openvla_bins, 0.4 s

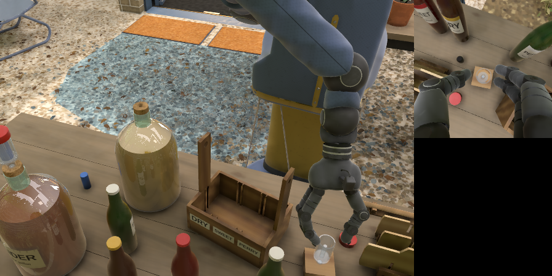R 277 216 831, -2 98 18, -100 -2 2, 49, tips 0 -37 177, 15 35 178, -15 35 178. Base. Camera 1560, 0 -76 -65

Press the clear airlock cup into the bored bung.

128 149 146 127 127 128 68 128 131 127 128 126 128 128 125 127 128 128 128
